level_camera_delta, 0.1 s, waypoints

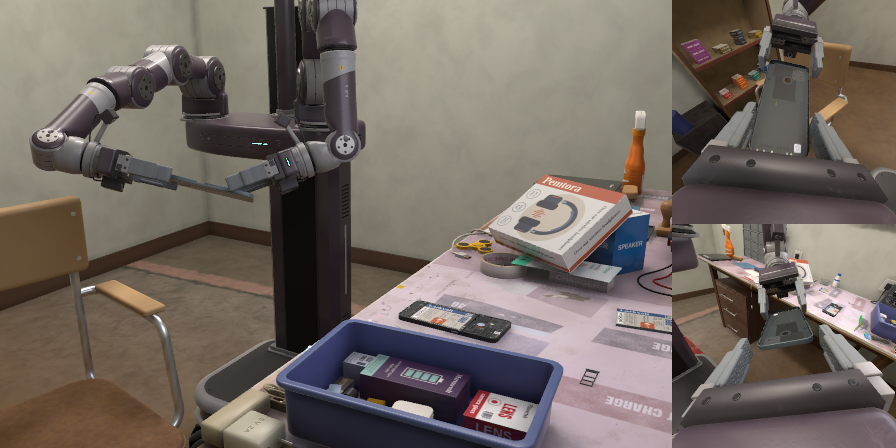R -321 249 1196, 97 26 2, 11 -35 -93, 94. L -197 268 1202, -93 30 -23, -11 36 93, 76. Camera 423, 0 28 96, 100 1 0

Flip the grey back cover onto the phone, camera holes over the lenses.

R530510500500502501500 L500500500500499500496
